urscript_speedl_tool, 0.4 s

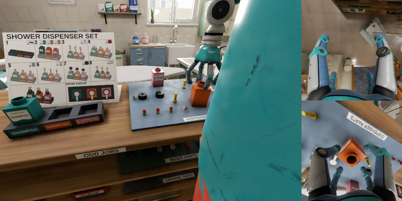R 196 171 423, 1 100 0, -99 1 11, 72, tips 0 -43 123, 43 0 123, 0 43 123, -43 0 123. L -456 -45 -141, 0 100 0, 53 0 85, 126, tips 0 73 123, 73 0 123, 0 -73 123, -73 0 123. Base. Head -58 31. Camera 278, 0 52 86, 100 0 0

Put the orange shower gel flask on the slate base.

speedl(in_tool([0.000, 0.001, 0.055, 0.00, 0.00, 0.00]), a=5) # right
rq_move(105) # right
set_thumb([0.000, 0.000, 0.000]) # right
set_index([0.000, 0.000, 0.000]) # right
set_middle([0.000, 0.000, 0.000]) # right
set_ring([0.000, 0.000, 0.000]) # right
speedl(in_tool([0.000, 0.000, 0.000, 0.00, 0.00, 0.00]), a=5) # left
rq_move(0) # left
set_thumb([0.000, 0.000, 0.000]) # left
set_index([0.000, 0.000, 0.000]) # left
set_middle([0.000, 0.000, 0.000]) # left
set_ring([0.000, 0.000, 0.000]) # left
set_base([0.000, 0.000, 0.000])
set_head([0.00, 0.00])
